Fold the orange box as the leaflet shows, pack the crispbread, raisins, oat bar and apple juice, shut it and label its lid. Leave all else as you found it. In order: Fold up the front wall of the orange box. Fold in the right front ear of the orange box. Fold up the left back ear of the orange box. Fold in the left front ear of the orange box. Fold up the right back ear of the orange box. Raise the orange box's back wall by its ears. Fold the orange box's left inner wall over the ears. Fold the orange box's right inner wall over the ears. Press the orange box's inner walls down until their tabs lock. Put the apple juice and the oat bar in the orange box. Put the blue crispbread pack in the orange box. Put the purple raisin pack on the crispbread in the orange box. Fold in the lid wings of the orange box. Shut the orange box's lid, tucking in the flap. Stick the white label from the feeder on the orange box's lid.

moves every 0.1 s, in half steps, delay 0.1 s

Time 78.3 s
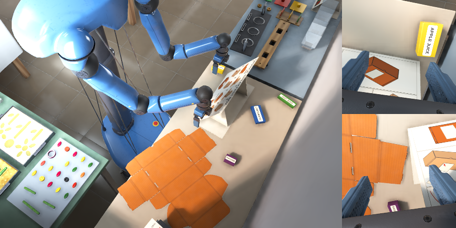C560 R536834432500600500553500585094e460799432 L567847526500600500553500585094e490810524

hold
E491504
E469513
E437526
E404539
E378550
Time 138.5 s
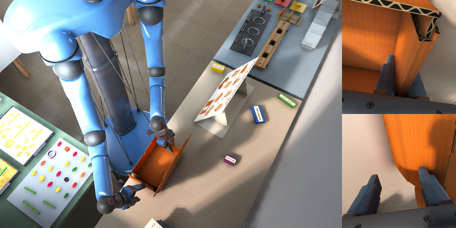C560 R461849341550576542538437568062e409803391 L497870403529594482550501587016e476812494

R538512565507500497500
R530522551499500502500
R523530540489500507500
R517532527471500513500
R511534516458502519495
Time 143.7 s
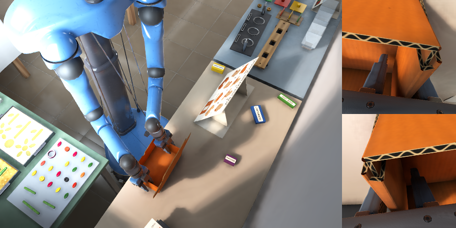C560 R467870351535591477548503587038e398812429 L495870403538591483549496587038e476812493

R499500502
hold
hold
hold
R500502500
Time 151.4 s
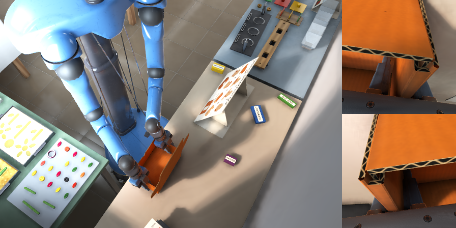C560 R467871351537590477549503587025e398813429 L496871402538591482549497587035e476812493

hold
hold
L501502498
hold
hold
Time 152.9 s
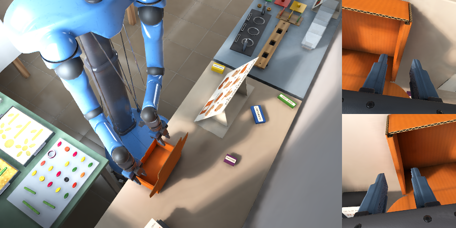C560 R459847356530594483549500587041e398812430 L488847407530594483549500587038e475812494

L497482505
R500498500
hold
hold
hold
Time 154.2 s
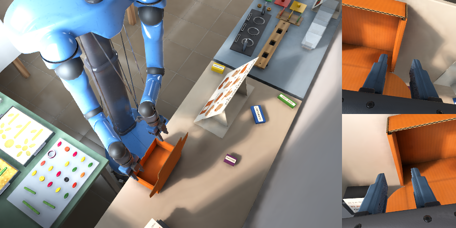C560 R458841357530594483549500587041e398812430 L487841409530594484548500588038e475812493

L499500502 B496505496
B493507494
B491509491
B489511489
B487513487
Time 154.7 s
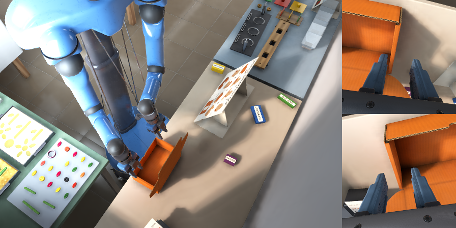C560 R455841362529594482551500586041e397812435 L485841412529594483550500586038e476812497

B485516485
B483519483
B481521482
B479522480
B478524477
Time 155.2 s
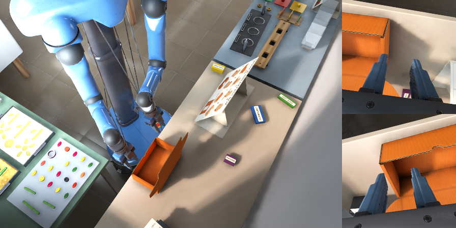C560 R448841373528594481556500583041e395812449 L482841422528594481556500583038e477812506

B476526475
B474528474
B472530473
B471532471
B470534469
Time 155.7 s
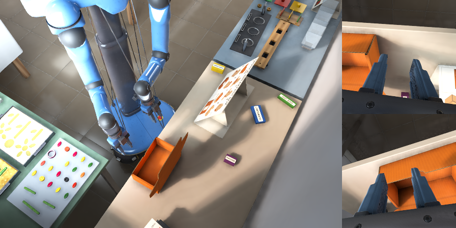C560 R439841392526594478564500576041e394812472 L477841437526594479564500577038e481812521

B469535467
B467536466
B466537466
B465539465
B464540463
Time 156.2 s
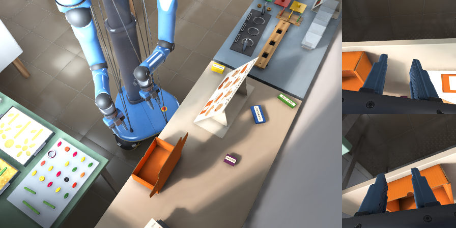C560 R431841418523594475574500567041e396812502 L474841458523594475573500568038e489812540

B463541462
B462542461
B461543461
B461544460
B461544460
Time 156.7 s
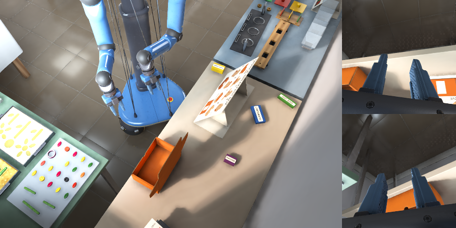C560 R425841446520594472582500557041e403812537 L473841479520594472582500558038e500812561

B461544460
B460544460
B460545459
B460545459
B460544459
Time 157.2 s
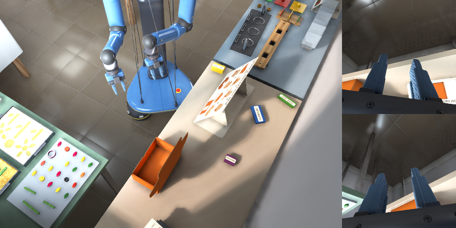C560 R424841482514594469591500542041e416812572 L477841507515594469590500543038e516812580

B461544460
B461543460
B462543461
B462542461
B463542462
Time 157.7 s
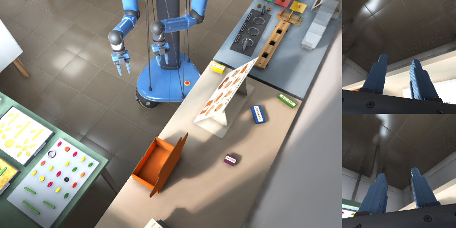C560 R427841511510594467596500529041e434812605 L483841528510594468596500530038e534812597

B463541463
B464540464
B465538465
B467537466
B468535467
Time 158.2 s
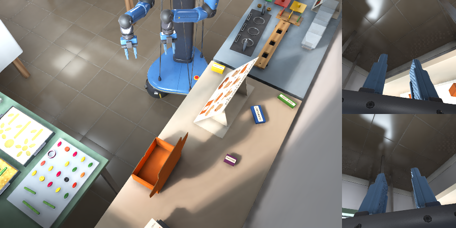C560 R435841541505594466599500515041e456812632 L493841549505594466599500516038e553812610

B469534468
B470533470
B471531471
B473529473
B475527475
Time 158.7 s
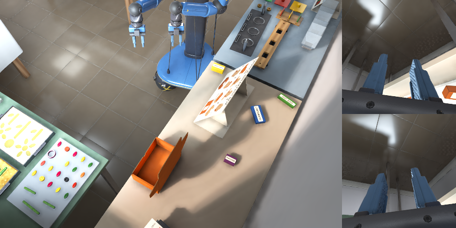C560 R446841566500594466600500501041e476812653 L504841567501594466600500502038e570812619

B477526477
B478523478
B480521480
B482519482
B484517484
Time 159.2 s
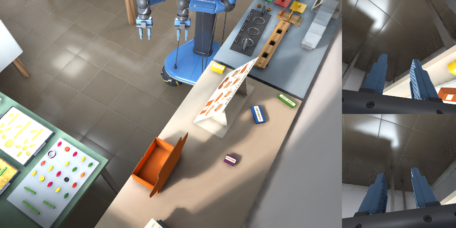C560 R455841582497594466600500493041e493812666 L513841578498594466600500494038e584812624

B486515486
B488513488
B490510490
B493508493
B495506495
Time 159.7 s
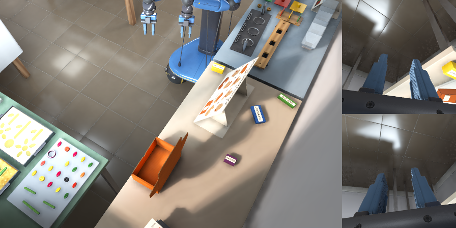C560 R460841590496594466599500488041e503812673 L518841583496594466599500489038e592812626

B497503497
hold
hold
hold
R500510500e500510500 L500510500e500510500
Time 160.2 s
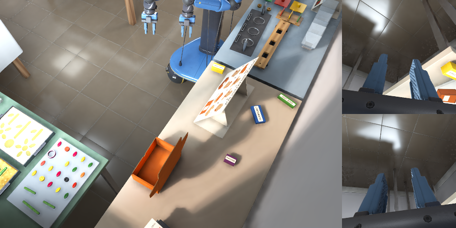C560 R461841591496594466599500487041e505812674 L519841584496594466599500488038e593812627

R500524500e500526500 L500524500e500526500
R501538502e500538500 L503538500e500538500
R500548500e501542502 L500548500e503542500
R500550500e502542503 L500550500e503542500
R500544500e501540502 L500544500e501540502
